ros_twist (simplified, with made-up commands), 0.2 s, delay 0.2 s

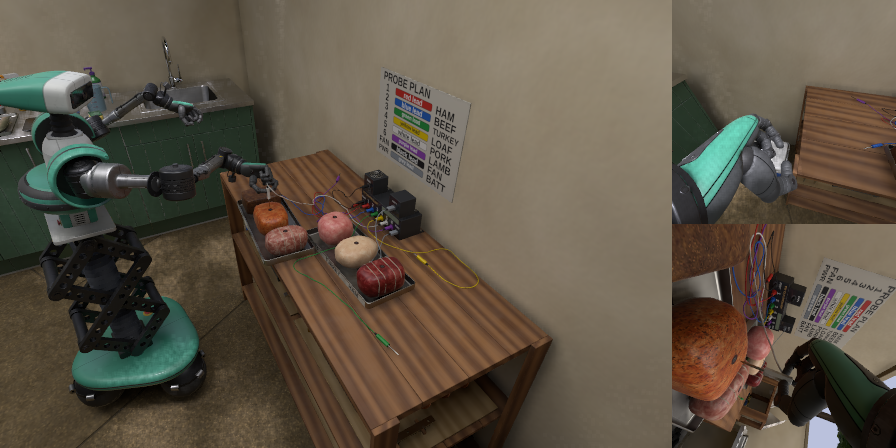R 554 -395 171, -15 -91 -40, 98 -17 3, 0, tips 18 36 106, 19 57 108, 7 45 63, -10 43 56, -22 42 51. L 538 210 244, 17 -57 -81, -94 -33 3, 11, tips 18 -29 106, 17 -66 108, 6 -44 74, -10 -40 66, -22 -40 59. Base. Camera -12 -1533 905, 50 65 -57, 79 -61 0

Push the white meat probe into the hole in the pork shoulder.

right_twist: {linear: {x: 0.001, y: 0.000, z: -0.022}, angular: {x: 0.00, y: 0.00, z: 0.00}}
right_gripper: {position: 0.000}
right_thumb: {thumb_x: 0.000, thumb_y: 0.000, thumb_z: 0.000}
right_index: {index_x: 0.000, index_y: 0.000, index_z: 0.000}
right_middle: {middle_x: 0.000, middle_y: 0.000, middle_z: 0.000}
right_ring: {ring_x: 0.000, ring_y: 0.000, ring_z: 0.000}
right_little: {little_x: 0.000, little_y: 0.000, little_z: 0.000}
left_twist: {linear: {x: 0.000, y: 0.000, z: 0.000}, angular: {x: 0.00, y: 0.00, z: 0.00}}
left_gripper: {position: 0.011}
left_thumb: {thumb_x: 0.000, thumb_y: 0.000, thumb_z: 0.000}
left_index: {index_x: 0.000, index_y: 0.000, index_z: 0.000}
left_middle: {middle_x: 0.000, middle_y: 0.000, middle_z: 0.000}
left_ring: {ring_x: 0.000, ring_y: 0.000, ring_z: 0.000}
left_little: {little_x: 0.000, little_y: 0.000, little_z: 0.000}
cmd_vel: {linear: {x: 0.000, y: 0.000}, angular: {z: 0.00}}
